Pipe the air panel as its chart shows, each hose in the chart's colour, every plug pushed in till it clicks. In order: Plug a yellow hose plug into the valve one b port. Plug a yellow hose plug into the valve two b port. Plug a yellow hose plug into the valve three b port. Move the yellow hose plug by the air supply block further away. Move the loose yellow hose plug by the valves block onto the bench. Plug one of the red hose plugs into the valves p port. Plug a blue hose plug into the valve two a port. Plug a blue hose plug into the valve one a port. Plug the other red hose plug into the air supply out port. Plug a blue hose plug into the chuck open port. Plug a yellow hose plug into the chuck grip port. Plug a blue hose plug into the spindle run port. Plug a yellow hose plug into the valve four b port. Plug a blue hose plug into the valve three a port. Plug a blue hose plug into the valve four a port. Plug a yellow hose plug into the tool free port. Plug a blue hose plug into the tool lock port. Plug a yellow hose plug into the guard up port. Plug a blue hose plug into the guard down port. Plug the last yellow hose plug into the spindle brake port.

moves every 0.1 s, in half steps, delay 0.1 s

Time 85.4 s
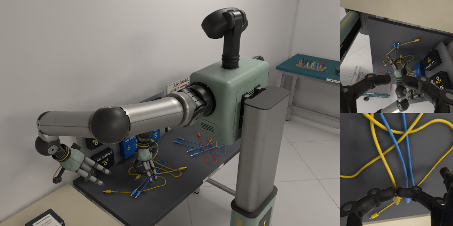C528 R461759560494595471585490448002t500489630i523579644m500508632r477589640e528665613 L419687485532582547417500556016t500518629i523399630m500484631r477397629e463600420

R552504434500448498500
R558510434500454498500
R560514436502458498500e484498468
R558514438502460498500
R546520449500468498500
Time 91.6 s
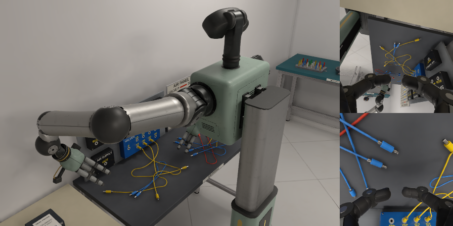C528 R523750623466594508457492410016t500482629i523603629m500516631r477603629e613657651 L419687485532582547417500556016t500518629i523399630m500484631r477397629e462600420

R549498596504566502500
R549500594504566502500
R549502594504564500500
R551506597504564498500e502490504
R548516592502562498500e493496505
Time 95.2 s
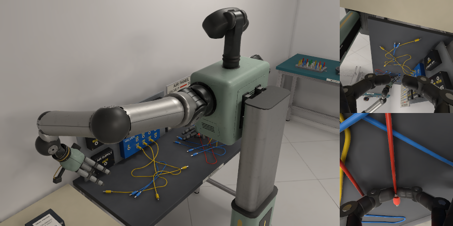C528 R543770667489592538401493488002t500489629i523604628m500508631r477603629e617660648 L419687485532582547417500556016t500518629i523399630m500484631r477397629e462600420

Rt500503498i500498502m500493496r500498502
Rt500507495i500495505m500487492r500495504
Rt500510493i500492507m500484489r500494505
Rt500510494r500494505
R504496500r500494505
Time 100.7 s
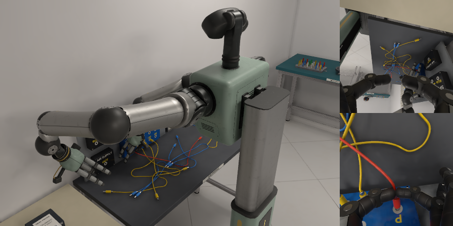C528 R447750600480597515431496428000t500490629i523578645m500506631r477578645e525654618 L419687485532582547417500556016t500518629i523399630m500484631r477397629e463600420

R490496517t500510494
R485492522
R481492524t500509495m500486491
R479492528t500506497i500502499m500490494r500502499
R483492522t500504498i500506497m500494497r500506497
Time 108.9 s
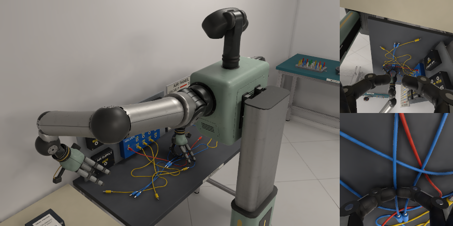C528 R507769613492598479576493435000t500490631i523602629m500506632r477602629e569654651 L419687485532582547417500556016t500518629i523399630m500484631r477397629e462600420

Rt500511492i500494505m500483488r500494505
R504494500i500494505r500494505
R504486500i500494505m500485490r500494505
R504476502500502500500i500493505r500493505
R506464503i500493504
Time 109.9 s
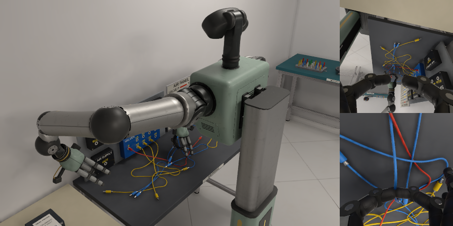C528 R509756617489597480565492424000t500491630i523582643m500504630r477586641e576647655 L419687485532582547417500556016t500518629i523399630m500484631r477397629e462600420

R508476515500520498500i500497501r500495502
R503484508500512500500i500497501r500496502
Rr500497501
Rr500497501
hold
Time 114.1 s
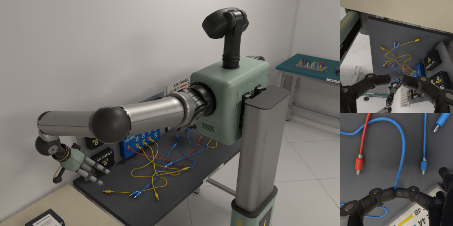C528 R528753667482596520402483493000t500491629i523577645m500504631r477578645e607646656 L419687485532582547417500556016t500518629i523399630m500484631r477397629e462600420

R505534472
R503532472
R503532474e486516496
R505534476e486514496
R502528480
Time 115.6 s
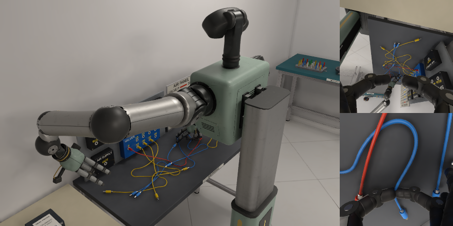C528 R529768656482596520402483493003t500489629i523592638m500509630r477592638e604654654 L419687485532582547417500556016t500518629i523399630m500484631r477397629e462600420

Rt500494500i500507494r500509492
Rt500498500m500502500
Ri500506495
R502488500r500502498
R502468500i500504496r500502498
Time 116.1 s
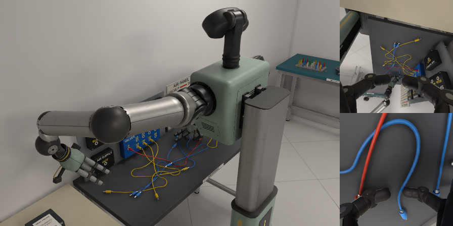C528 R529768656482596520402483493017t500482629i523598633m500517630r477599633e604654654 L419687485532582547417500556016t500518629i523399630m500484631r477397629e462600420

R497444490500490500500i500502498
R489422473502472498500i500502498
R481424456504454498500i500503498r500502498
R474448443506440499500i500504497e491478509
R471472436506434499500i500502498e481490506
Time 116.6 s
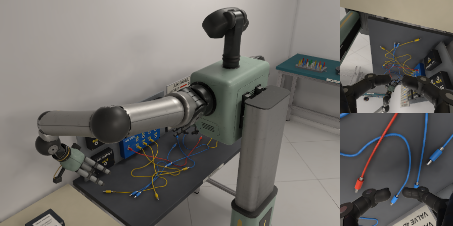C528 R526753651478596518405483474017t500482629i523601631m500516630r477597634e607647656 L419687485532582547417500556016t500518629i523399630m500484631r477397629e462600420

R469484434506432501500r500504497e477496503
R469492434508432501500
R471494436508434503500
R471494434506432503500r500504496
R471496436505434505500r500504496
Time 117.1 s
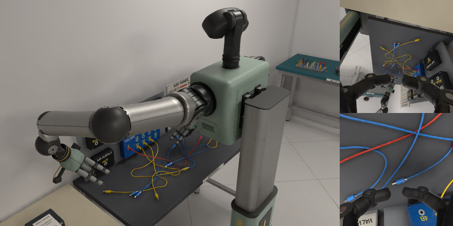C528 R517749633470595508439487422017t500482629i523601631m500516630r477599633e601646657 L419687485532582547417500556016t500518629i523399630m500484631r477397629e462600420

R471498438505434505500
R471500436504432504500r500503498e462502502
R471502438503432506500e458500501
R471504436503434508500r500504497e456502499
R471508436501434508500r500502498e450508494
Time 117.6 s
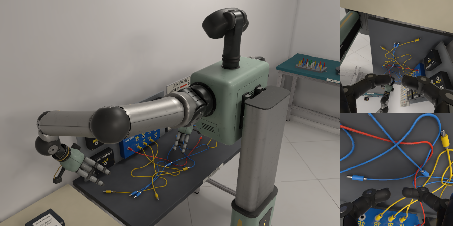C528 R509748616467594491499491400017t500482629i523601631m500516630r477600631e592648657 L419687485532582547417500556016t500518629i523399630m500484631r477397629e462600420

R471516436501432506500
R474530445501440506500r500501499
R481548456499454506500r500503497
R491554473500470504500r500503497
R497542490
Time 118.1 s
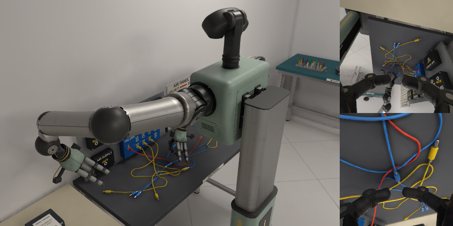C528 R501756600471592474553493415017t500482629i523601631m500516630r477601631e578652654 L419687485532582547417500556016t500518629i523399630m500484631r477397629e462600420

R502526498
hold
hold
hold
R495504495500498500500t500498500m500502500
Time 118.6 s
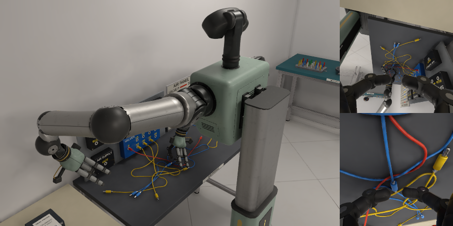C528 R500762598472592473558494418017t500482629i523601631m500516630r477600631e576656652 L419687485532582547417500556016t500518629i523399630m500484631r477397629e462600420

R485510490500494502500
R483518490500494502500
R487522490500496500500
R493524495
R500522500
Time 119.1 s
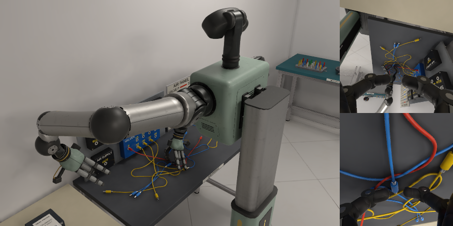C528 R497766596473592472561494421020t500480629i523601631m500518630r477600631e571658650 L419687485532582547417500556016t500518629i523399630m500484631r477397629e462600420

R511512507
R519504512
R522500515
R520500514e509490507
R509500505
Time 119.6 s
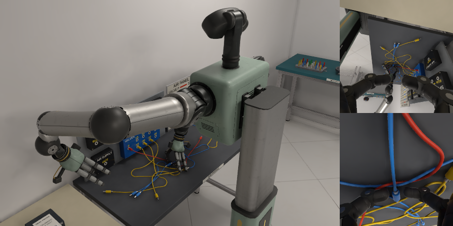C528 R499769598472592472561494421021t500480629i523601631m500518630r477600631e573660650 L419687485532582547417500556016t500518629i523399630m500484631r477397629e463600420

R498502496500500500500
hold
R500500498
hold
hold
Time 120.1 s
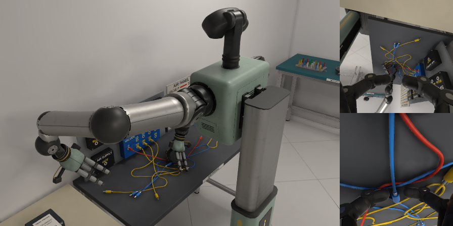C528 R499769598472592472561494421021t500480629i523601631m500518630r477600631e572659650 L419687485532582547417500556016t500518629i523399630m500484631r477397629e462600420

hold
hold
hold
hold
Rt500499501
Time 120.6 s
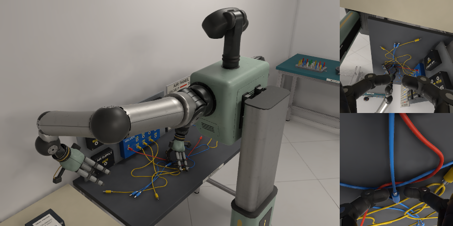C528 R499769598472592472561494421021t500480628i523601631m500518630r477600631e572659650 L419687485532582547417500556016t500518629i523399630m500484631r477397629e462600420

hold
hold
hold
Rt500501501m500499500r500502498
Rt500505500m500495500
hold
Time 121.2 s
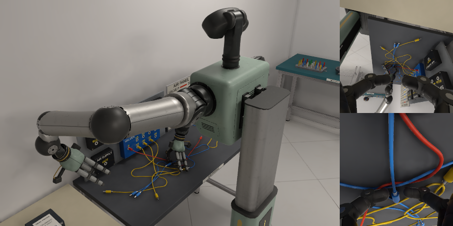C528 R499769598472592472561494421020t500480629i523601631m500518630r477600632e572659650 L419687485532582547417500556016t500518629i523399630m500484631r477397629e462600420

Rm500495500
Rt500504500m500495500r500503497
Rm500495500
Rt500504500m500495500
Rt500504499m500495500
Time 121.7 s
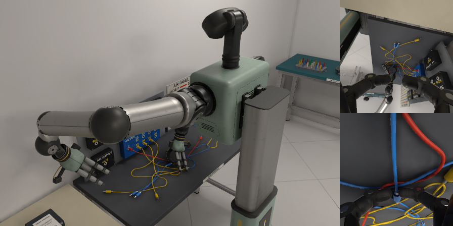C528 R499769598472592472561494421007t500484629i523601631m500509630r477599632e572659650 L419687485532582547417500556016t500518629i523399630m500484631r477397629e462600420

Rt500505499m500495500
Rt500505499m500495500
Rt500502500m500499500
Rt500504498i500501499m500494497r500503497
Rt500505497i500498501m500492495r500500499
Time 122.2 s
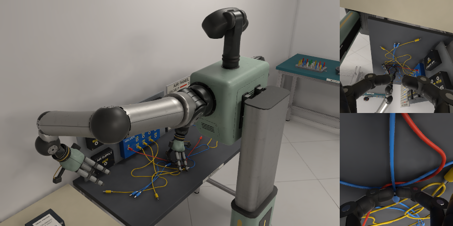C528 R499769598472592472561494421002t500487630i523601631m500506631r477599632e572659650 L419687485532582547417500556016t500518629i523399630m500484631r477397629e462600420

Rt500506497i500497503m500491495r500499501
Rt500506496i500496503m500490494r500499501
Rt500507496i500497503r500499501
Ri500496503m500489493r500498501
Rt500508495i500494504m500488492r500497502
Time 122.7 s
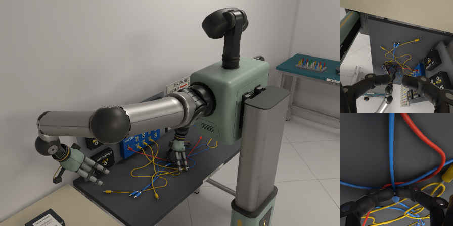C528 R499769598472592472561494421002t500487630i523597634m500506631r477596635e572659650 L419687485532582547417500556016t500518629i523399630m500484631r477397629e462600420

hold
Rt500509495i500493505m500487491r500495504
Rt500509494m500486490r500494504
hold
Rt500510493i500493504m500484489r500498501
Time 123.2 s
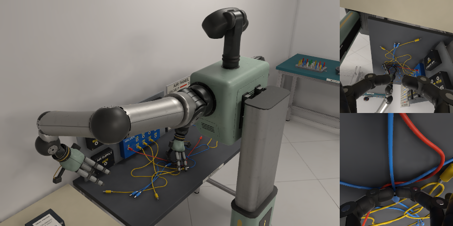C528 R499769598473592472561494421002t500487630i523594636m500506631r477589640e572659650 L419687485532582547417500556016t500518629i523399630m500484631r477397629e462600420

Rt500511494i500493504r500497502
Rr500496502
hold
hold
Rt500511493i500493504r500497502
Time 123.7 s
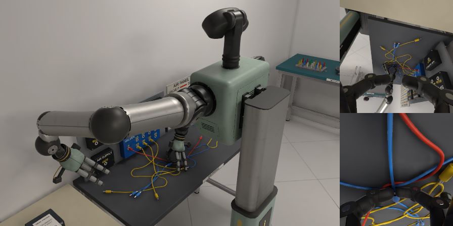C528 R499769598473592471561493421002t500487630i523593636m500506632r477584643e572659650 L419687485532582547417500556016t500518629i523399630m500484631r477397629e462600420

hold
hold
Rr500499500
R502500500
R502490500
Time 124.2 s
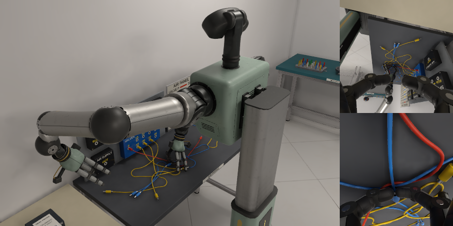C528 R499769598473592471561493421002t500487630i523592637m500506632r477581644e572659650 L419687485532582547417500556016t500518629i523399630m500484631r477397629e462600420

R502476502i500493504r500498500
R498452502500502502500i500494504r500497501
R496432502500508500500i500495503
R489418507502526500500i500495503
R481418512502542498500i500494503
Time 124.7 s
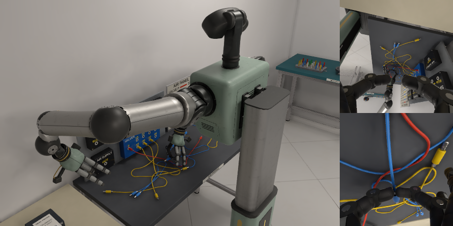C528 R498757599471592473557494418002t500487630i523584642m500506632r477578645e574654653 L419687485532582547417500556016t500518629i523399630m500484631r477397629e462600420

R474434515502552496500
R472456515502558496500e478488499
R472472515502558496500
R472478515503558494500
R474484517501558494500
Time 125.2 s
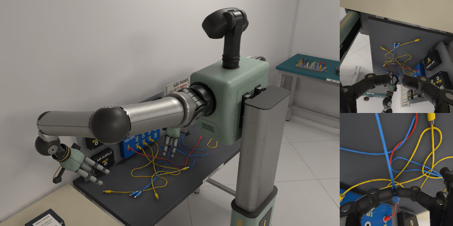C528 R490743603465594494504495400002t500487630i523579644m500506632r477578645e570650653 L419687485532582547417500556016t500518629i523399630m500484631r477397629e462600420

R474490517500558496500
R474496515500558496500
R472498517500558496500
R465502522498556496500e441504471
R458504529498554496500
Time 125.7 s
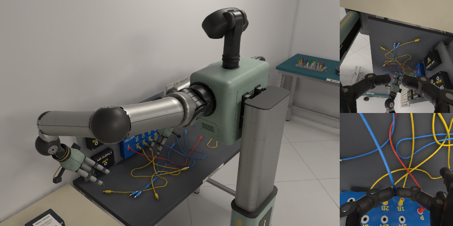C528 R482742608470595510456495410002t500487630i523579644m500506632r477578645e560652649 L419687485532582547417500556016t500518629i523399630m500484631r477397629e462600420

R451504539500542496500
R451504543500526498500
R464502534500514500500
R477502524
hold
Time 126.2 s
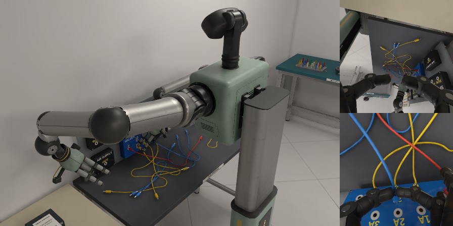C528 R470744618476596517433496426002t500487630i523579644m500506632r477578645e549653642 L419687485532582547417500556016t500518629i523399630m500484631r477397629e463600420

R500498504
hold
hold
R500496502509500509500
R497492506516498516500
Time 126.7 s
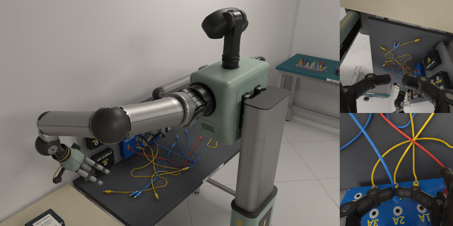C528 R469744619475595518433496426002t500487630i523579644m500506632r477578645e548653642 L419687485532582547417500556016t500518629i523399630m500484631r477397629e463600420

R498492504511498513500
R498496504
R498498504
R498498504
R498498504
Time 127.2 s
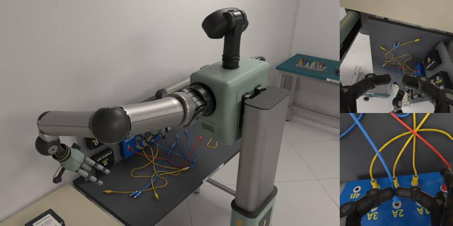C528 R468743620468592524434496425002t500487630i523579644m500506632r477578645e550653643 L419687485532582547417500556016t500518629i523399630m500484631r477397629e463600420

R497498506
R497498506
R497498506
R498498504
R498498504
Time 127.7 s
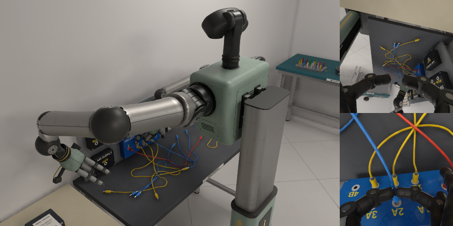C528 R466743622468592524434496425002t500487630i523579644m500506632r477578645e550653643 L419687485532582547417500556016t500518629i523399630m500484631r477397629e463600420

R498498504
R500498502
hold
hold
R498498504500502500500
R493498507
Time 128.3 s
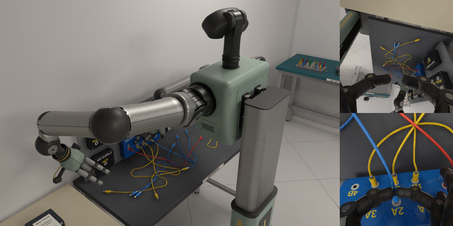C528 R466743622468592524434496425002t500487630i523579644m500506632r477578645e549653643 L419687485532582547417500556016t500518629i523399630m500484631r477397629e463600420

R488496515
R486494520
R483494522
R479494524
R481494524
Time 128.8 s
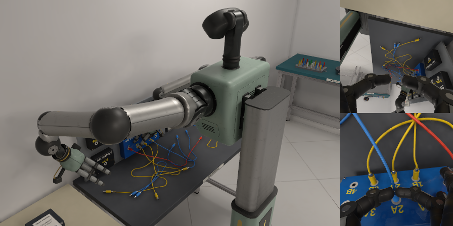C528 R464743624469592524433496426002t500487630i523579644m500506632r477578645e548652642 L419687485532582547417500556016t500518629i523399630m500484631r477397629e462600420

R486494518502502502500
R490496513
R497496506
R504500500e498494502
R509502495
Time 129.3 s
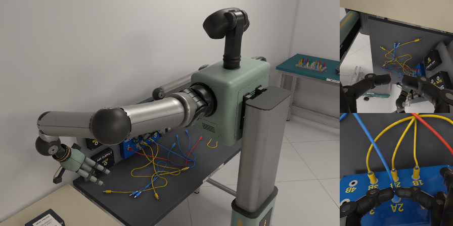C528 R463742624469592524433497426002t500487629i523579644m500506632r477578645e548652642 L419687485532582547417500556016t500518629i523399630m500484631r477397629e462600420

R509500495
hold
hold
Rt500506497m500491495
Rt500499500m500499500
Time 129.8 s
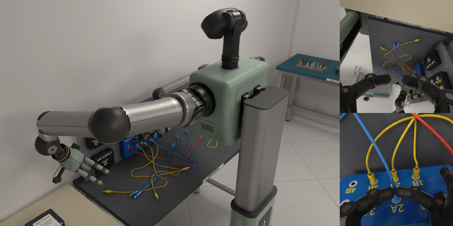C528 R463743624468592525433497426002t500487630i523579644m500506632r477578645e548652643 L418687485532582547417500556016t500518629i523399630m500484631r477397629e463600420

Rm500501500
hold
Rt500498500m500502500
Rt500496499i500511494m500506499r500511494
Rt500494499i500517490m500509499r500514492
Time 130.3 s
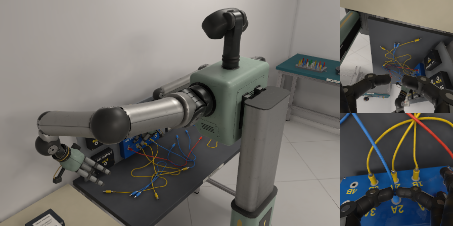C528 R464743623468592525433497426003t500486630i523579644m500507632r477578645e548652642 L419687485532582547417500556016t500518629i523399630m500484631r477397629e463600420

Ri500516490r500514492
Rt500498500i500513491r500512492
Rr500510493
R509490495t500501500i500506496r500508494 L509500509
R516476488r500505496 L517506526
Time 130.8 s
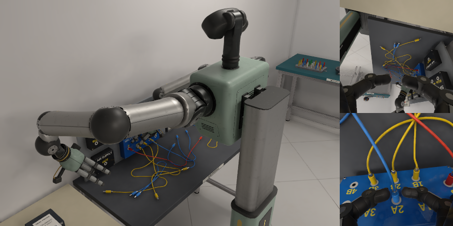C528 R464743623468592524433497426017t500481629i523599632m500516631r477598633e548652642 L419687485532582547417500556016t500518629i523399630m500484631r477397629e463600420

R536458488500496500500 L530516550498500502500
R561440491502488500500i500501499 L546526576496498502500
R584434504502480502500 L557534597498496502500
R598440522504474502500 L562536606498496502500
R603450536504468504500 L562536606496496502500
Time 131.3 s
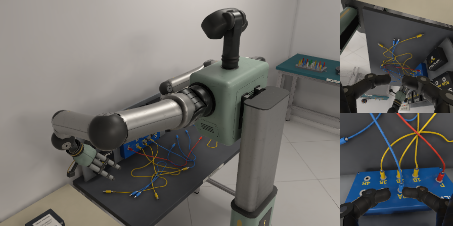C528 R476731621466591522439497420016t500482629i523601631m500516631r477602630e558647650 L427693501531583546416501555016t500518629i523399630m500484631r477397629e460606420

R604458542502464504500 L558536603496496502500
R606460545502464502500e658460530 L558538605498496502500
R606458545504464504500e664458511 L560538606498496502500
R602460544504464504500e668462495 L558536603496496502500
R605460547502462504500e670462476 L560538606496498502500
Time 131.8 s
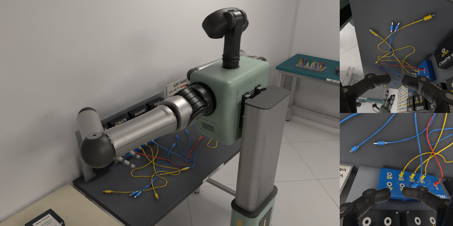C528 R503719632457589513468498405016t500482629i523601630m500516631r477602629e598637659 L443703530529585544415502552016t500518629i523399630m500484631r477397629e449628429

R605460547502462504500e660458460 L560538608496498502500
R605460547501462506500 L562538606496496502500e467592609
R605460547499464506500 L560538606e471564613
R603460546499464506500 L558536603498496504500e474542616
R605460547502462504500 L558538605496496502500e481540625
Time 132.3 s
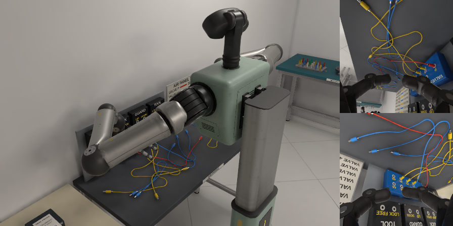C528 R531708644451587498502498400016t500482629i523601630m500516631r477602629e640626647 L459714558527587541414504550016t500518629i523399630m500484631r477397629e439654455

R604460544500462504500 L556538603496496502500e493542626
R600460544500464504500 L557538601496496502500e504538623
R601460546500464504500 L558538603e508522624
R603460546500462504500 L558538605498498502500e516518623
R602460544498462504500 L556538603496496502500
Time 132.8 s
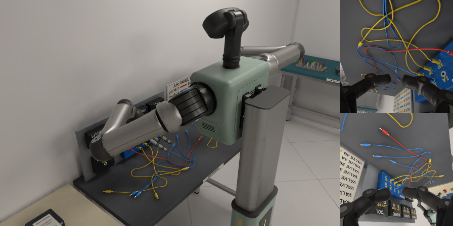C528 R560697657450585481535500406016t500482629i523601630m500516631r477602629e658621631 L475725588525589538412505548016t500518629i523399630m500484631r477397629e437664489

R594462541498466504500 L558538603496496502500
R580468536498472502500e488480515 L557538601498496502500
R561474525498476500500e481478522 L557540601498496502500
R541484513498482500500e484484520 L557542599498496502500
R519490506 L554552593498498502500
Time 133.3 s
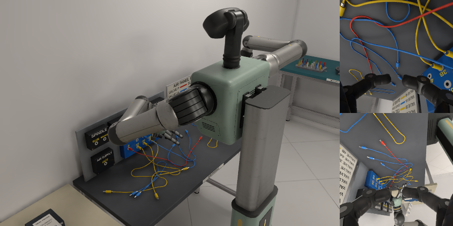C528 R583688667454582466560500420016t500482629i523601630m500516631r477602629e659617631 L491736617523591535411506545016t500518629i523399630m500484631r477397629e449669521

L549566584498498502500e584514588
R500498496500498500500 L537578561498498500500
L522584535500498500500
L505572513
L498550502
